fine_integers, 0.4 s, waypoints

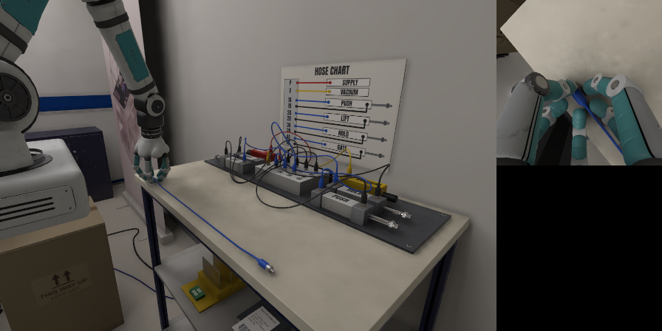R 397 315 20, 1 21 -98, 0 -98 -21, 27, tips 0 -21 146, 21 -7 147, 12 18 146, -13 18 146, -21 -7 146. Base. Camera 130 -552 324, 59 75 -30, 79 -62 -1
39734,31501,1996,-29351,67,-78,2743,0,-2118,14570,2074,-670,14677,1241,1765,14643,-1309,1816,14642,-2101,-731,14639,0,0,0

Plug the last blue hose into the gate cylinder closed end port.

39718,31931,1812,-29375,52,-66,2788,0,-2183,14613,2066,-663,14680,1281,1827,14649,-1296,1789,14629,-2072,-727,14626,9,-1,-1
